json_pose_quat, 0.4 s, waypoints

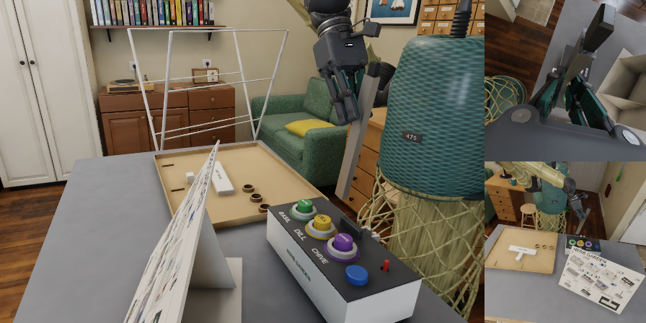R 671 105 1167, 15 51 -85, 96 -28 1, 13. Base. Camera 1183 454 1317, -55 -74 -39, -80 59 0
{"arm": {"position": [0.671, 0.105, 1.167], "rotation": [0.162, -0.768, -0.579, -0.221], "gripper": 0.013}, "base": [0.000, 0.000, 0.000]}

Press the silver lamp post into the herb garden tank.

{"arm": {"position": [0.658, 0.149, 1.142], "rotation": [0.204, -0.752, -0.566, -0.271], "gripper": 0.000}}
